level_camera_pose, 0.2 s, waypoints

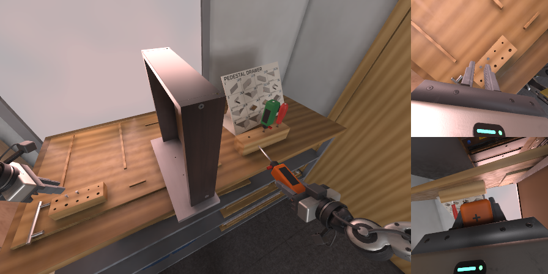R 259 441 281, -32 39 87, -94 0 -34, 42. L -458 435 260, 15 91 38, 83 9 -55, 22. Base. Camera 540, 0 66 75, 100 0 0
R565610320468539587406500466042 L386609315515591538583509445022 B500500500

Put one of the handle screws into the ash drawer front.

R565610320468539587406500466032 L386611315519594530582501443022
